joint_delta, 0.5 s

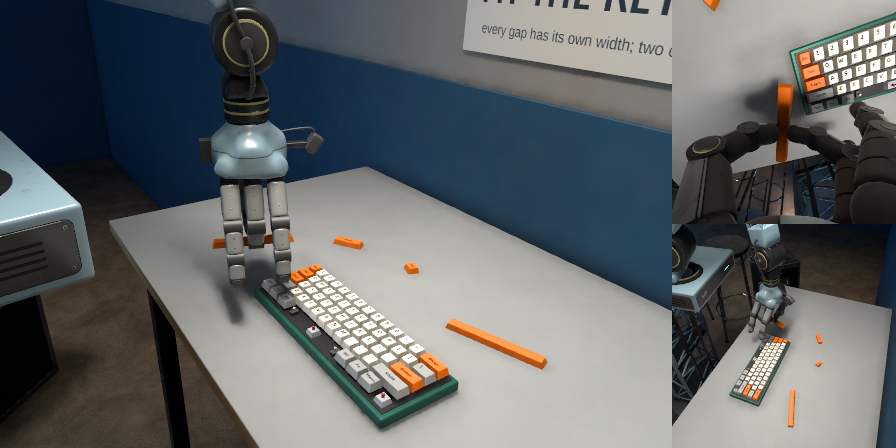R joints -13 21 -16 146 26 14 92, 426 -4 77, 0 1 -100, -47 -88 -1, 7, tips 0 -18 158, 30 94 176, 0 13 160, -30 97 176. Torso joints 562. Camera 46 -631 437, 59 69 -42, 76 -65 1

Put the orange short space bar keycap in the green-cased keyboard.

R575521400492612523662493t500505498i500500501m500494497r500498500
